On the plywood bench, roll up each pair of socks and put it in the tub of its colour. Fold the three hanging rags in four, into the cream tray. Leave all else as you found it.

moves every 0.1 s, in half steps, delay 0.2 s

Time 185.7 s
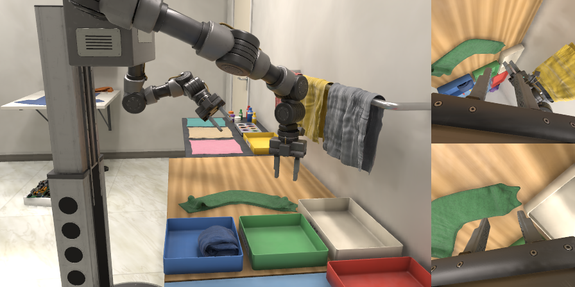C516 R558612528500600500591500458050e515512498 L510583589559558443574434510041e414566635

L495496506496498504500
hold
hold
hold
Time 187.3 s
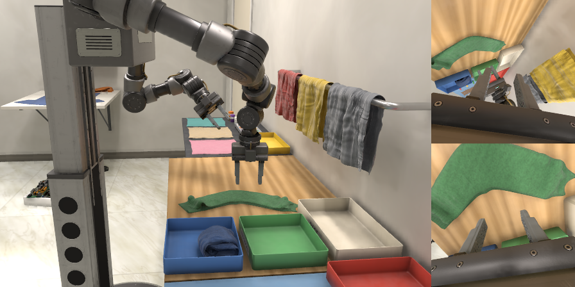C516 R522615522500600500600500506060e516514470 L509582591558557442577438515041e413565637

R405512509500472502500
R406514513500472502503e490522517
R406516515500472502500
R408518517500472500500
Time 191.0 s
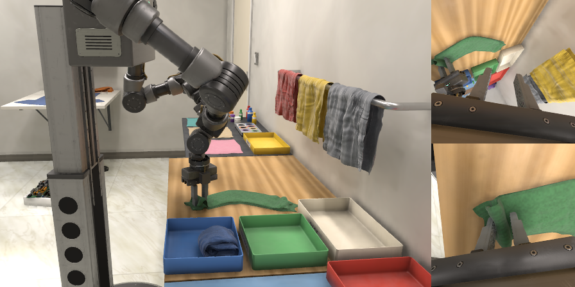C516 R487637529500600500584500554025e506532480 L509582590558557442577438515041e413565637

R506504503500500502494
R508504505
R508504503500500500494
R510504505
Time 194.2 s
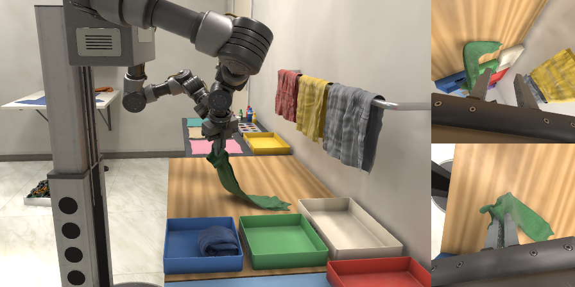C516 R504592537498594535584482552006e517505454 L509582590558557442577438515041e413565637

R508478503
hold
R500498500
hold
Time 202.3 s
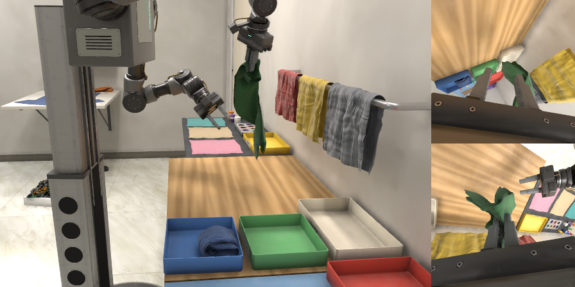C516 R527527554487593535434466567006e519446471 L509582590558557442577438515041e413565637

R504498504499472488500
R502498504501472488500
R504500502501470490500
R506500503499472490500
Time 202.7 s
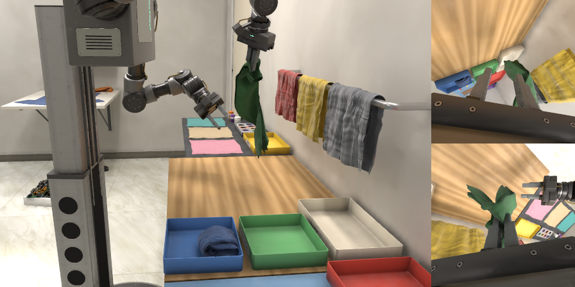C516 R528527554488594532422471555006e518443474 L509582590558557442577438515041e413565637

R506500503499472490500
R506500505499472488500
R504500502499470488500
R504500502499470488500
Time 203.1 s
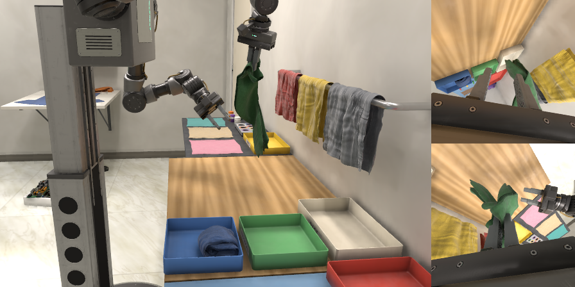C516 R529527555489595530410478537006e517441477 L509582590558558442577438515041e413565637

R504500502499472490500
R504500502499472490500
R504500502501478492500
R504500502501484494500
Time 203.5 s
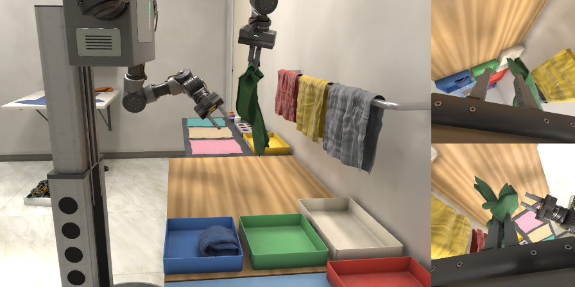C516 R530528556490596527403485519006e517439480 L509582590558557442577438515041e413565637

R502500500500490496500
hold
hold
hold
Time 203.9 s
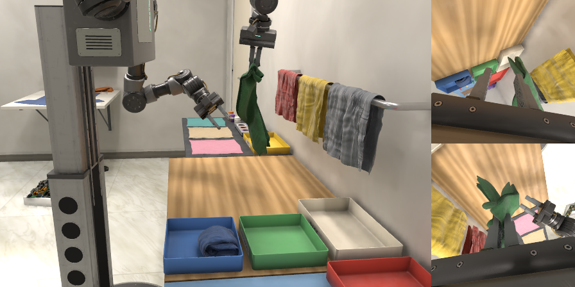C516 R530528556491596526401488511006e516438481 L509582590558557442577438515041e413565637

hold
hold
hold
hold
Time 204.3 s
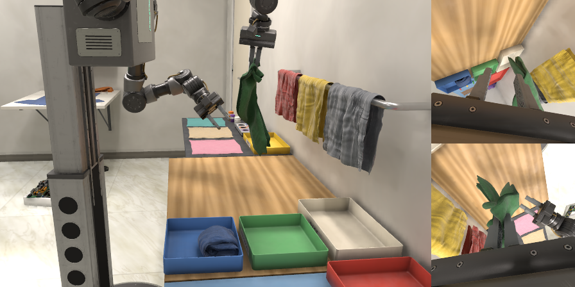C516 R530528556491596526401488512006e516438481 L509582590558557442577438515041e413565637

hold
hold
hold
hold
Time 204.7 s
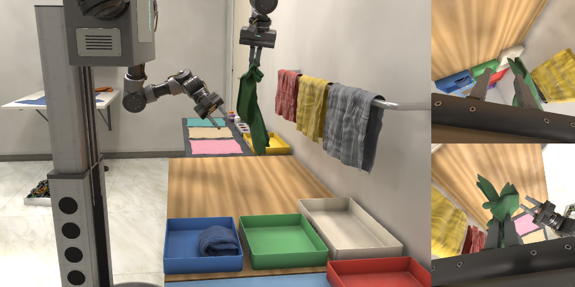C516 R530528556491596526401488512006e516438481 L509582590558557442577438515041e413565637

hold
hold
hold
hold
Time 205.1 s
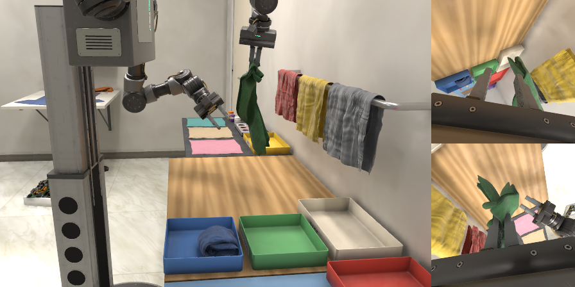C516 R530528556491596526401488512006e516438481 L509582590558557442577438515041e413565637

hold
hold
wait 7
R502498500500498496500
R502498500501494492500
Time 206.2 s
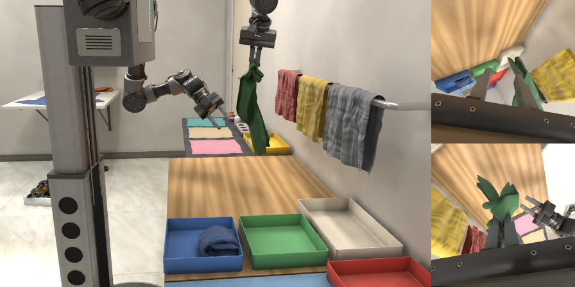C516 R530528556491596526401488512006e516438481 L509582590558557442577438515041e413565637

R504500500501490486500
R504500502500488482500
R506500503500486480500
R506498503500486480500
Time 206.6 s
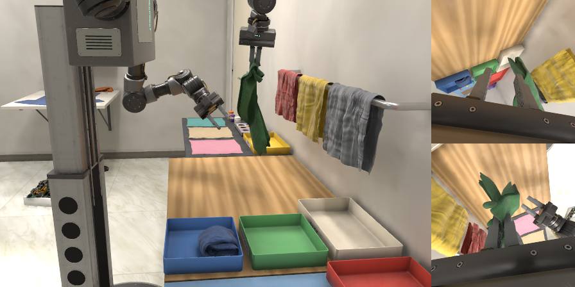C516 R531528556497596526400496506006e516437481 L509582590558557442577438515041e413565637

R506498501502486480500
R506498501502486480500
R506500501502486480500
R504500500500486480500
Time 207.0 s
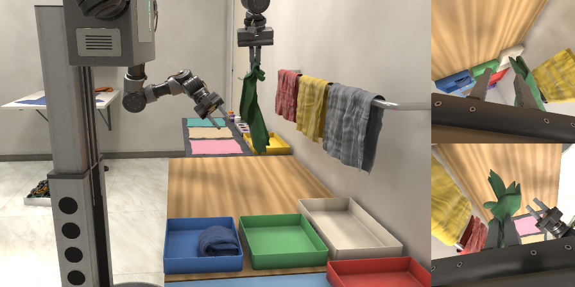C516 R532527556507596527400507498006e515435482 L509582591558557442577438515041e413565637

R504498502500486480500
R506498503500484480500
R506498503502484480500
R506498503502486480500
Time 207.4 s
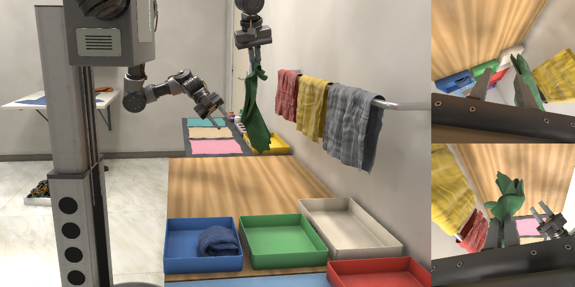C516 R533527557518594529403522488006e514433482 L509582590558557442577438515041e413565637

R506498503502486480500
R506498503500486480500
R506498503500486480500
R504496502500486480500
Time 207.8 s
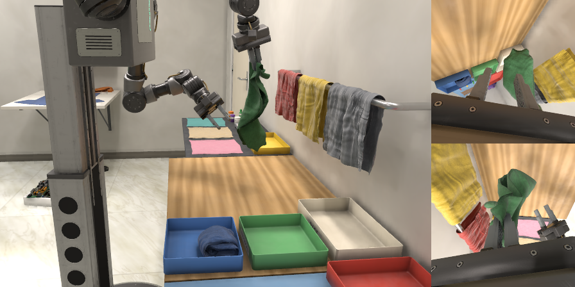C516 R534527557526591531408533480006e513432482 L509582590558558442577438515041e413565637

R504496502502486480500
R504498502502486480500e496492502
R506498501502486480500
R506498503500486480500
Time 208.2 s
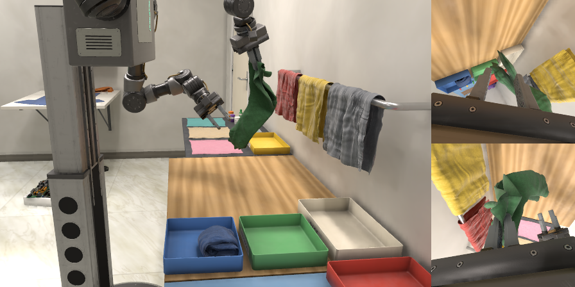C516 R535527558536587535416546471006e513431482 L509582591558557442577438515041e413565637

R506498503500486480500
R504498504500486482500
R504496502502488484500
R502498502501492488500
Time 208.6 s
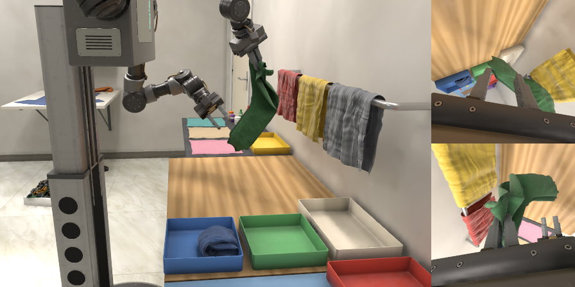C516 R536526558543581539426556464006e512431483 L509582591558557442577438515041e413565637

R500498500501496492500
R500500500
hold
hold
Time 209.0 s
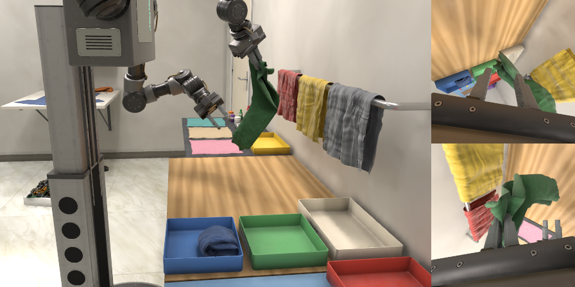C516 R537526559546579541431561462006e513431483 L509582590558558442577438515041e413565637

hold
hold
hold
hold
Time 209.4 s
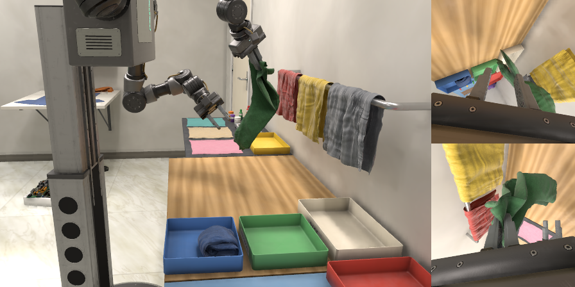C516 R537526559546579541431561462006e513431483 L509582590558557442577438515041e413565637

hold
hold
hold
hold
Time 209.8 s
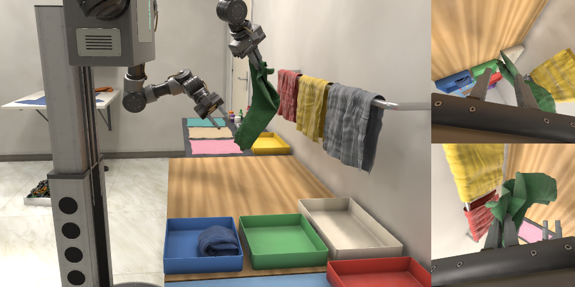C516 R537526559546579541431561462006e513431483 L509582590558557442577438515041e413565637

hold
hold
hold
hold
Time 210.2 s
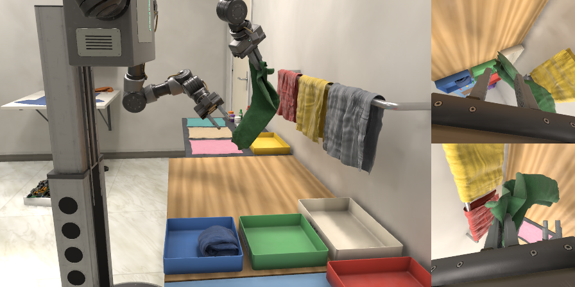C516 R537526559546579541431561462006e513431483 L509582590558557442577438515041e413565637

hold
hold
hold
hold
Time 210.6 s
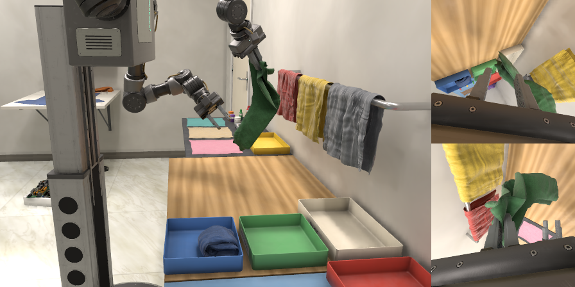C516 R537526559546579541431561462006e513431483 L509582590558557442577438515041e413565637

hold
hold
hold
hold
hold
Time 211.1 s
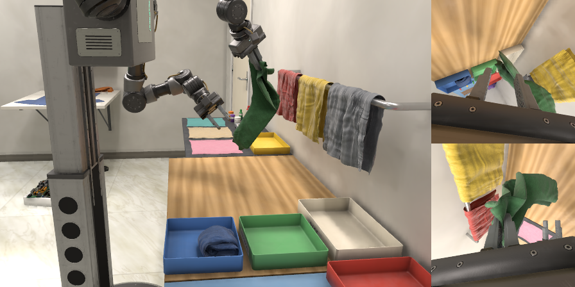C516 R537526559546579541431561462006e513431483 L509582590558557442577438515041e413565637

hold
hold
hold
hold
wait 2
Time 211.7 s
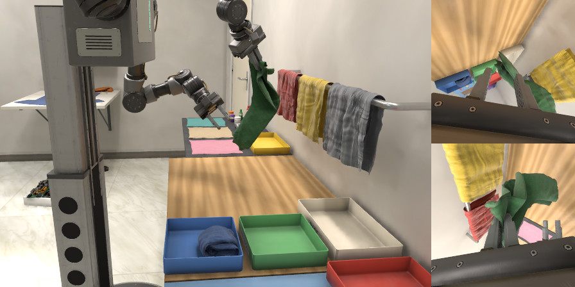C516 R537526559546579541431561462006e513431483 L509582590558557442577438515041e413565637

L500500498500500500540
L500498496500500498540
L503496490500500498540e503496506
L508494485500500500540e509496515
L512494483500500500540e517498516
L514496479500500500533e520504502
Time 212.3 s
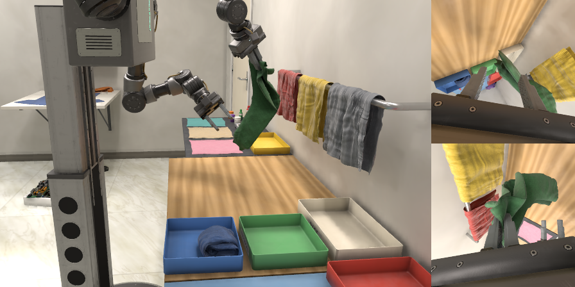C516 R537526559546579541431561462006e513431483 L510581589558557442576437514071e414565638

L516498477e521508488
L519500474e522508480
L521504474e520510476
L523512474e521510472
